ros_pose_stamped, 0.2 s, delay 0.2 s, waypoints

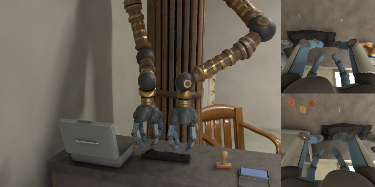R 552 36 82, 0 1 -100, 66 76 1, 50, tips 0 -35 179, 35 0 179, 0 35 179, -35 0 179. L 540 192 82, 0 -1 -100, -76 65 -1, 51, tips 0 35 179, 35 0 179, 0 -35 179, -35 0 179. Camera 1720 426 577, -92 -33 -21, -34 94 -1
right_pose: {position: {x: 0.5517, y: 0.0358, z: 0.0817}, orientation: {x: -0.350, y: -0.937, z: -0.007, w: 0.004}}
right_gripper: {position: 0.0503}
right_thumb: {thumb_x: 0.0000, thumb_y: -0.0350, thumb_z: 0.1789}
right_index: {index_x: 0.0350, index_y: 0.0002, index_z: 0.1786}
right_middle: {middle_x: 0.0001, middle_y: 0.0349, middle_z: 0.1789}
right_ring: {ring_x: -0.0352, ring_y: 0.0000, ring_z: 0.1787}
left_pose: {position: {x: 0.5402, y: 0.1921, z: 0.0822}, orientation: {x: 0.417, y: -0.909, z: 0.005, w: 0.004}}
left_gripper: {position: 0.0509}
left_thumb: {thumb_x: 0.0000, thumb_y: 0.0352, thumb_z: 0.1793}
left_index: {index_x: 0.0349, index_y: 0.0000, index_z: 0.1789}
left_middle: {middle_x: -0.0002, middle_y: -0.0353, middle_z: 0.1788}
left_ring: {ring_x: -0.0350, ring_y: -0.0001, ring_z: 0.1789}

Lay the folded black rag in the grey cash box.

right_pose: {position: {x: 0.5593, y: 0.0348, z: 0.0883}, orientation: {x: -0.350, y: -0.937, z: -0.005, w: 0.002}}
right_gripper: {position: 0.0506}
right_thumb: {thumb_x: 0.0000, thumb_y: -0.0354, thumb_z: 0.1788}
right_index: {index_x: 0.0348, index_y: 0.0001, index_z: 0.1784}
right_middle: {middle_x: 0.0001, middle_y: 0.0358, middle_z: 0.1789}
right_ring: {ring_x: -0.0357, ring_y: 0.0000, ring_z: 0.1790}
left_pose: {position: {x: 0.5477, y: 0.1933, z: 0.0885}, orientation: {x: 0.416, y: -0.909, z: 0.003, w: 0.004}}
left_gripper: {position: 0.0511}
left_thumb: {thumb_x: 0.0000, thumb_y: 0.0356, thumb_z: 0.1789}
left_index: {index_x: 0.0355, index_y: 0.0000, index_z: 0.1789}
left_middle: {middle_x: -0.0002, middle_y: -0.0356, middle_z: 0.1790}
left_ring: {ring_x: -0.0357, ring_y: 0.0000, ring_z: 0.1791}
